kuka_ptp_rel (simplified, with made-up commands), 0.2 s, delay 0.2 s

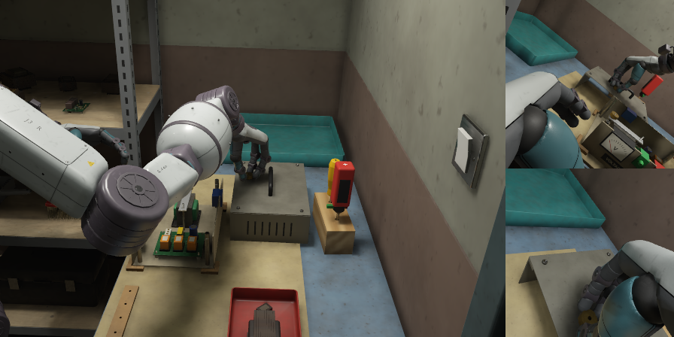R joints 54 42 -53 99 34 -68 42, 743 -190 922, 1 0 -100, 99 10 1, 13, tips 21 41 153, 34 74 154, 9 75 154. L joints -11 32 -14 130 54 -31 43, 417 44 936, 7 -92 -39, -100 -7 0, 105, tips 21 5 153, 30 -121 155, 6 -121 154. Torso joints 553. Base. Camera 76 -1203 1549, 50 74 -45, 84 -54 3

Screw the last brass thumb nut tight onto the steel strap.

R: PTP_REL {A1 0.11, A2 -0.01, A3 0.06, A4 0.01, A5 0.11, A6 -0.12, A7 -0.07}
R: GRIP(0.0)
